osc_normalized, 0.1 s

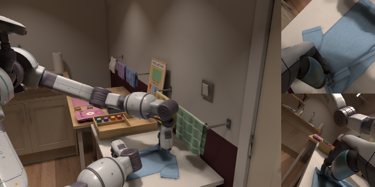R 568 -16 839, -9 58 -81, -18 79 58, 0, tips 21 51 153, 33 62 155, 5 61 155. L 813 4 862, -4 66 -75, -9 74 66, 0, tips 20 -50 153, 31 -58 153, 5 -61 155. Base. Camera 564 -1111 1543, 12 94 -31, 99 -13 -1

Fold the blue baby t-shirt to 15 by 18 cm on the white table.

[0.000, 0.000, 0.000, 0.008, 0.004, 0.000, 1.00, 0.000, 0.000, 0.000, 0.000, 0.000, 0.000, 0.000, 0.000, 0.000, 0.001, -0.004, -0.004, 0.004, -0.003, -0.003, 1.00, 0.000, 0.000, 0.000, 0.000, 0.000, 0.000, 0.000, 0.000, 0.000, 0.000, 0.000, 0.000]
